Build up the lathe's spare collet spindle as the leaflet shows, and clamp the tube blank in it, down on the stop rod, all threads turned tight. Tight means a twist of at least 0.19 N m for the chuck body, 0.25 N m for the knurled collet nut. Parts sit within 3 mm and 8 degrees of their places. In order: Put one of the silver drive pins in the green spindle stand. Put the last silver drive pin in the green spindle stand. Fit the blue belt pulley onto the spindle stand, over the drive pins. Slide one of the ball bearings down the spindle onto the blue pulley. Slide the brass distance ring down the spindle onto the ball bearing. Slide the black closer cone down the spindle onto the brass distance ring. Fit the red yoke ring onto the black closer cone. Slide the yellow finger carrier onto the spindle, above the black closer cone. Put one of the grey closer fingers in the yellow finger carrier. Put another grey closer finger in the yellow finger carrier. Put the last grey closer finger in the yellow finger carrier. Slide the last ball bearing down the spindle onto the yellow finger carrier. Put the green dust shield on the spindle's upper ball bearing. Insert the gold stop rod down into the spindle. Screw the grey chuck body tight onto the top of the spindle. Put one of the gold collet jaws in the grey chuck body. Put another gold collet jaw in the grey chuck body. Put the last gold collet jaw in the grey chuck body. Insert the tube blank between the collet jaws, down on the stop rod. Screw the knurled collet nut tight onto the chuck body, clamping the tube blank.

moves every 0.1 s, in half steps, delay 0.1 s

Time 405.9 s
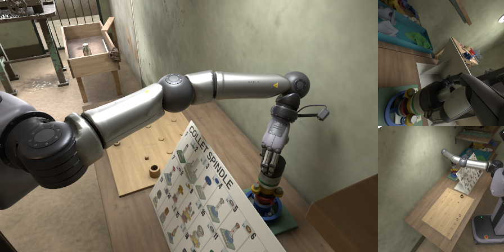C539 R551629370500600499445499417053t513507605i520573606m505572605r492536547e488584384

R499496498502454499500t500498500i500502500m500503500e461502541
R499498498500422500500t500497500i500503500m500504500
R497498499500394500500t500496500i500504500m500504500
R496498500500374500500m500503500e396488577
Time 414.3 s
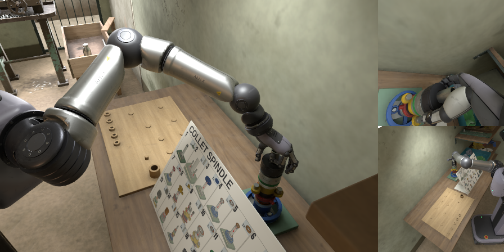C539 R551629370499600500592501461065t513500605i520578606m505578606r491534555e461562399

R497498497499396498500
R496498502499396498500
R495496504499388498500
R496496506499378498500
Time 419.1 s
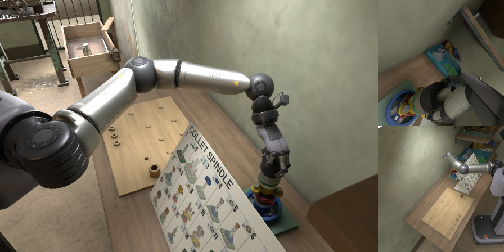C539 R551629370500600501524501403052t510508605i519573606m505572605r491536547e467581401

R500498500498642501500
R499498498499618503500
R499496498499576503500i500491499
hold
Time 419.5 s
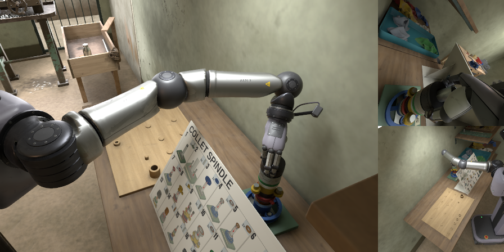C539 R551629370500600499453499412052t512508605i519573606m505572605r491536547e484584389

R497496499
hold
hold
R499496498503496501500t501510499i499494500m500493499
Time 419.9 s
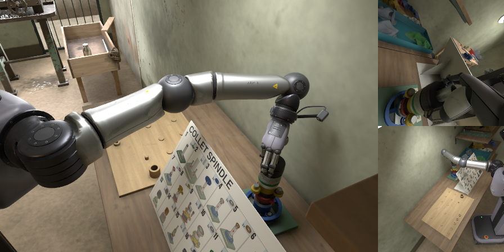C539 R550629370500600499445499417052t513507605i520573605m505572605r491536547e488584385

R499496498503490501500t500503500i500498500m500498500
R499496498502474499500t500499500i500501500m500501500
R499496498502454499500t500498500i500502500m500502500
R499498498502420499500t500497500i500503500m500503500e436502563
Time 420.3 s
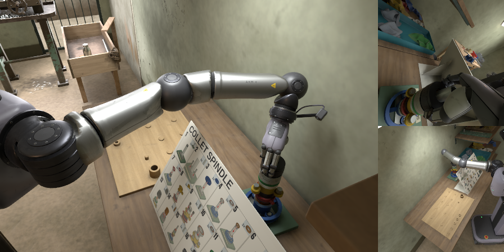C539 R551629370500600500452500413055t513506605i520574605m505573605r491536547e487584386

R499498498500390500500t500496500i500504500m500504500
R497498499500370500500t500495500m500505500r500499504
R496494500498360501500i500502500m500503500r500498505e394474567
R495496498497358499500m500501500r500498506
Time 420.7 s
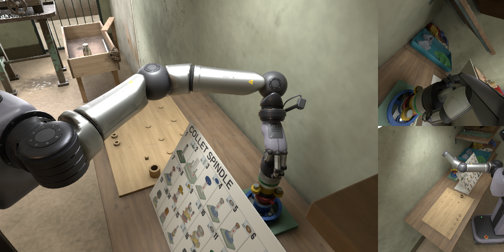C539 R551629371500600501509501400064t513502605i520578605m505578605r491535549e475583397

R496496495497358499500t499499500r500499504
R498498495497366497500r500500503
R498496495497372497500e485352456
R496496495498380496500
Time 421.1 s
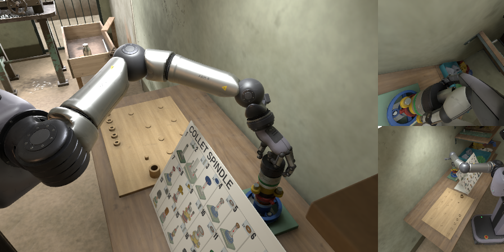C539 R551629370499600501576501435066t513500605i520578605m505578605r491534554e462573402

R496496495499384498500r500500501
R494498496497384499500
R494498501497380499500
R494496507499374498500
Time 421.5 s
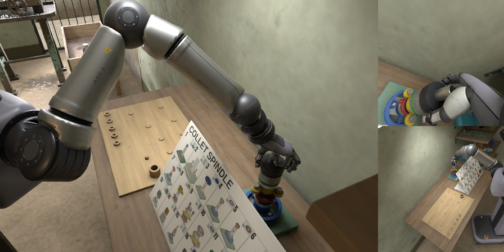C539 R551629369499600500600501495066t512500605i520578605m505578605r491534555e468543382

R496494511501366497500
R498494510503360497500e560524324
R498498505501358497500
R498500501502356499500
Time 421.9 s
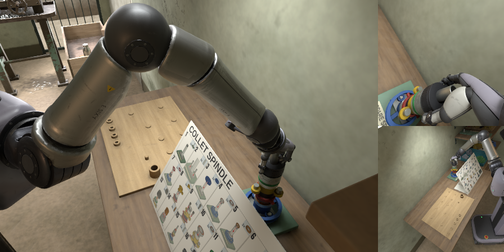C539 R551629370500600500577500564066t512500605i520578605m505578605r491534555e480535341

R499500498500358500500
R498500496500358500500
R498500495500358500500e565590504
R497500497500358500500
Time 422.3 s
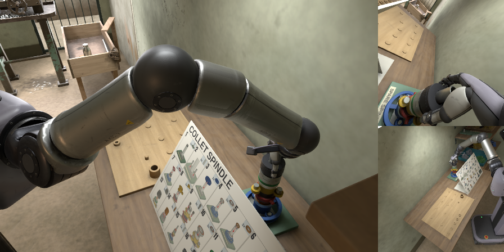C539 R551629371501600500507500600066t512500605i520578605m505578605r491534555e489545331

R497498497500358500500
R497498497498364501500
R496498495499400503500
hold
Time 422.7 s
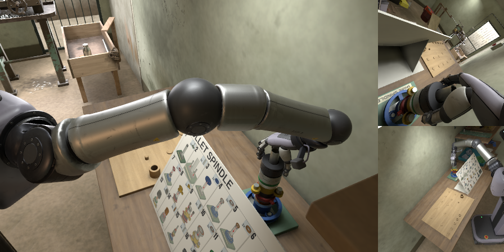C539 R551629370501600500434501575066t512500605i520578605m505578605r491534555e499561337

R495498498501478502500
hold
hold
hold
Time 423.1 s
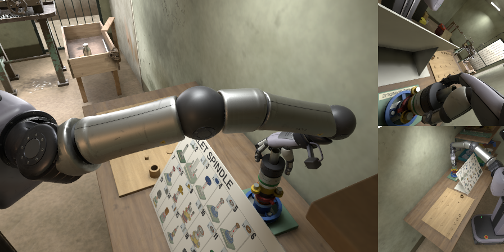C539 R551629370500600500423500564066t512500605i520578605m505578605r491534555e501567342

R498498501500502500500t500505500i500494500m500495500
R498498501500506500500
R498498501500514500500m500495500
R496498500500528500500t500504500i500494500m500495500
R496498500500560500500t500504500i500499500m500495500
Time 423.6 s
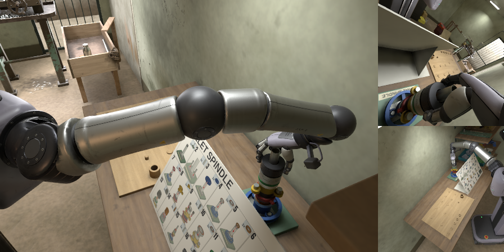C539 R551629370500600500425500566057t512504605i520573605m505574605r491534555e501567341

R496498502499594498500t501500500m500499500
R498498501500620500500t501508500i499496500m500497499r500500499
R497498499500630500500t501517499i499491500m500493499r500500497e444410448
R496498500502634499500t502524497i499488499m500490498e438408479
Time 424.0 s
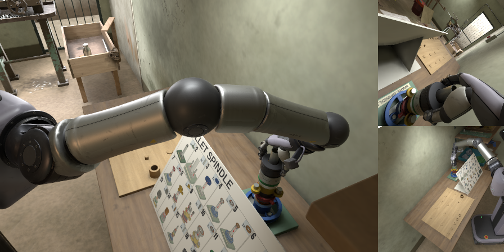C539 R551629370500600500459500591055t512504604i520572605m505572605r491534555e497557333

R496496500502636499500e436410509
R496496500500636500500t504524497i499488499m500490498r500500498
R496496500500636500500i499489499r500500498
R496496500500636500500t505524497r500500498
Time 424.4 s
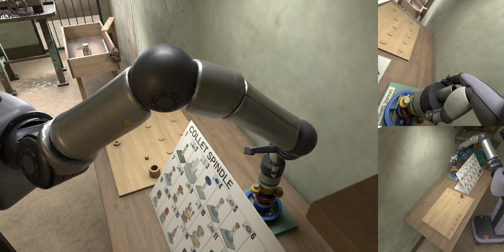C539 R551629370500600501532499595051t510506604i520570605m505570605r491534552e487543332

R496496500500636500500r500500498
R496496500497634499500
R496496500497632499500t505523497i499488499r500501498
R496498500497626499500
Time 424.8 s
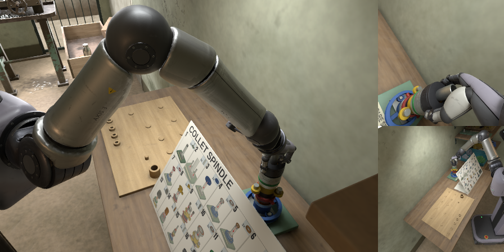C539 R551629369499600500589501546051t512507604i520571605m505571605r491534550e479534343

R497496503499618498500
R497496508499614498500t499522497i498486499r500501498
R499496512499612498500
R498498510499616498500
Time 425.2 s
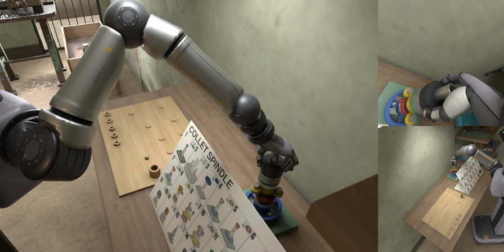C539 R551629369499600500598501479051t516506605i521571605m506570605r491535548e466547387

R498498510497624499500
R497498508496622500500t502524497i499489499m500492499r500501500
R496498506496604500500
R495498504496580500500t506524497
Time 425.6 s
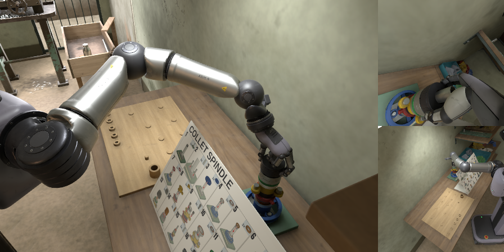C539 R551629369499600502564502423051t510506604i520570605m505570605r491536547e462574402

R497498503496552500500e531534491
R497498503498532501500
hold
Rt508524497i498489499m500490498
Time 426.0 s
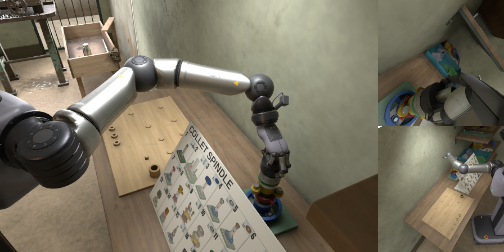C539 R551629370501600500531500405051t510506604i520570605m505570605r491536547e467580401

R497498503499502503500
hold
hold
R500498504499540503500
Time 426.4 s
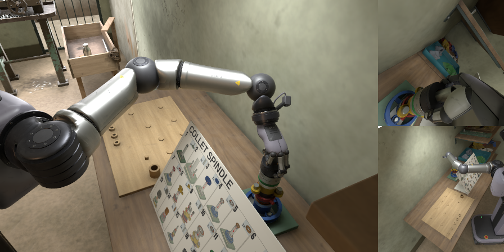C539 R551629369500600500528500404052t512506605i520571605m505570605r491536547e468581401

R500498504501576502500
R499498503498576501500
R499498503498548501500
hold
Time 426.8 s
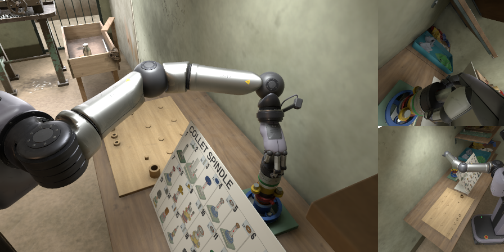C539 R551629370500600501499501400051t512506605i519571605m505570605r491536547e474582397

hold
hold
hold
R499498503501542502500
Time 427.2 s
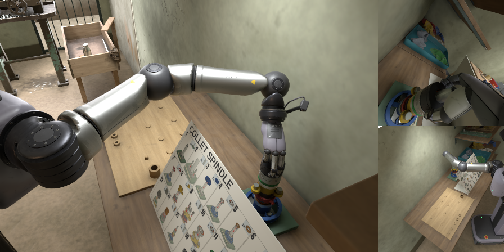C539 R551629370500600500490500401051t512506605i519571605m505570605r491536547e476583395

R499498503501578502500
R499498503499576503500
hold
R498498501
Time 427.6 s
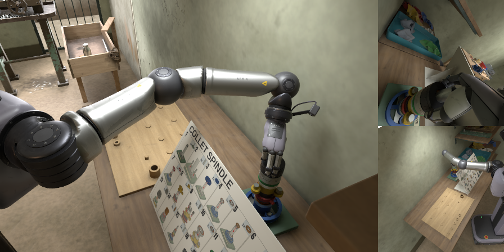C539 R551629370500600501461501408051t511507605i519571605m505571605r491536547e484583389

hold
hold
hold
R498498501501518502500
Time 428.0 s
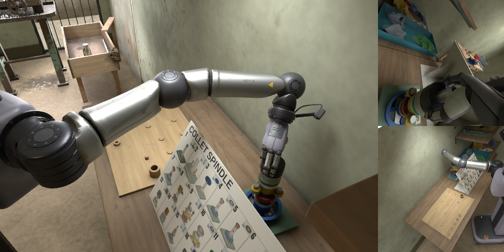C539 R551629370500600500454500411051t511507605i520571605m505571605r491536547e486583387

R498498501501538502500
R498498501501552502500
R497498499499558503500e550496430
R497498499499550503500e543488435
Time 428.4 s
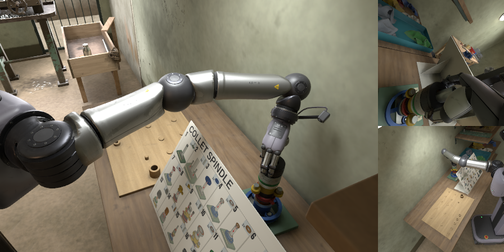C539 R551629370500600500440500420051t511507605i520572605m505571605r491536547e489583382

R498498501500534500500
Rt509522497i498487499
hold
Rt512522497m499488498
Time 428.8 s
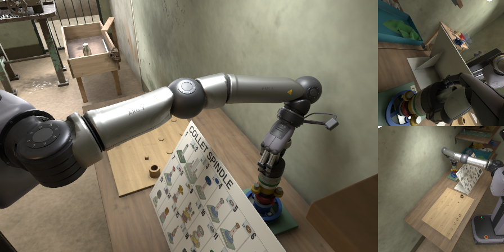C539 R551629370500600500424500435051t508508604i520572605m506572605r491536547e495582375

hold
R496498502501500502500t511518498i498489499m499490498
R496498500501496502500t504507500i499496500m500496500
R496498500501492502500t499499500i500501500m501501500
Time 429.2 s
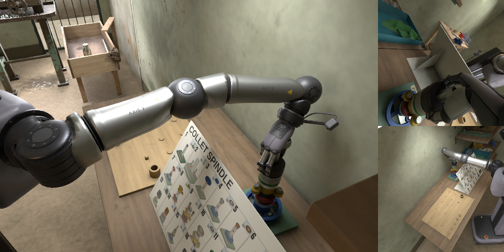C539 R551629370501600500424500435051t509508604i520572605m505572605r491536547e495581375

R496498500501476502500t499498500i500502500m501502500
R496498502499458503500t500497500i500503500m500503500
R496498502498428501500t500496500i500504500m500504500
R495498502500404500500t502494500i500506500m500506500r500499503
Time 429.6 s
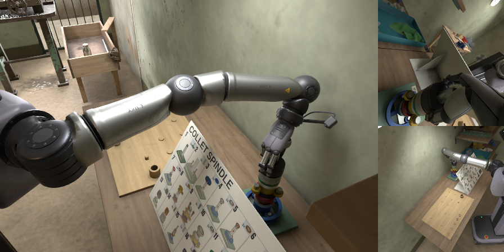C539 R551629370500600501431500427056t508505604i520574605m506574605r491536547e493580378

R495496502500386500500t503496500i500503500m500504500r500498505
R494496501498378501500t503498500m500501500r500498506
R493496499497374499500t503500500r500499505
R495498498497378499500r500499504
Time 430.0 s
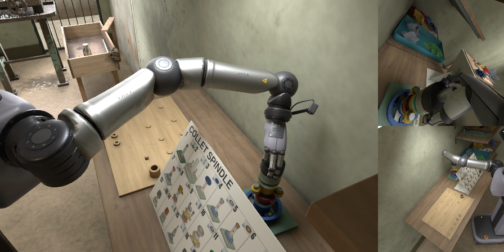C539 R551629370500600501481501402066t511500604i520578606m506579605r491535551e480575392

R495498498496408500500
hold
hold
hold
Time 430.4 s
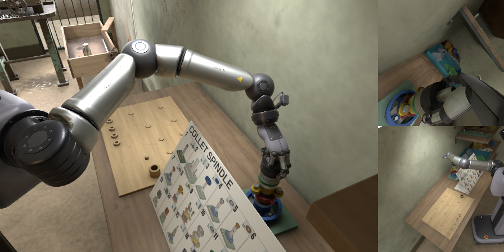C539 R551629370500600500535500407065t512501604i520578606m506578606r491534555e468568398

hold
hold
Rt500505500i500496500m500495500
hold
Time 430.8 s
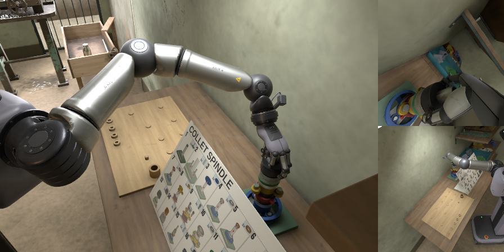C539 R551629370500600499538499407065t512501604i520578606m506578606r491534555e467568398

R498498501502502499500t500505500i500496500
R498498501502504499500t500505500i500496500m500495500
Rt500505500i500496500m500495500
R496498500500506500500t500499500i500496500m500500499
